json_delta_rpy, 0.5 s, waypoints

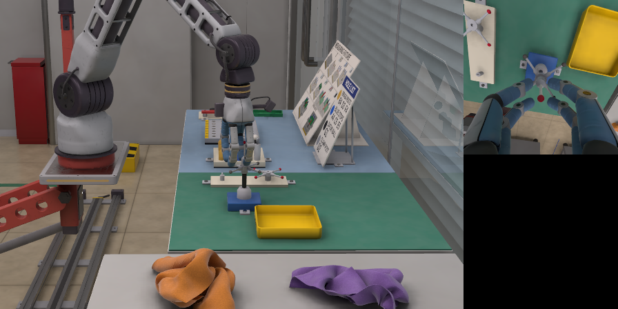R 701 -373 1002, 0 0 -100, 23 -97 0, 22, tips 19 -19 147, 18 19 146, -18 18 146, -18 -19 146. Camera 639 -2116 1534, 3 96 -29, 100 -3 1

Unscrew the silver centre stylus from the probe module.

{"arm": {"position": {"x": 8.3, "y": 18.9, "z": 0.4}, "rotation": {"roll": -0.1, "pitch": -0.1, "yaw": -69.2}, "grip": 0.17, "thumb": {"thumb_x": 0.0, "thumb_y": -0.2, "thumb_z": -0.1}, "index": {"index_x": 0.0, "index_y": -0.2, "index_z": 0.0}, "middle": {"middle_x": 0.0, "middle_y": 0.3, "middle_z": -0.3}, "ring": {"ring_x": 0.0, "ring_y": -0.1, "ring_z": 0.0}}}
